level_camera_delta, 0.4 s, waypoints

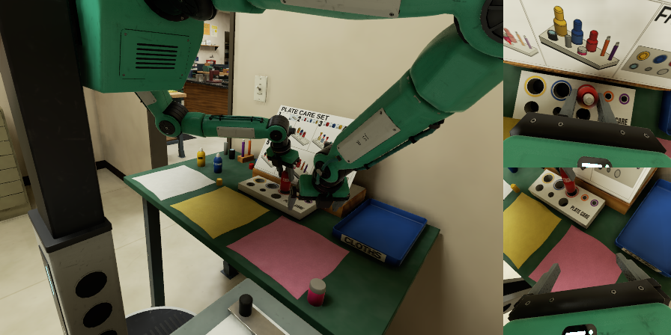R 186 362 638, 0 83 55, 100 -1 2, 110. L 153 407 934, 27 92 28, 72 0 -69, 37. Base. Camera 507, 2 38 93, 100 -6 0

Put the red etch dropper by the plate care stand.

R500500500 L500507496501500499498 B500500500
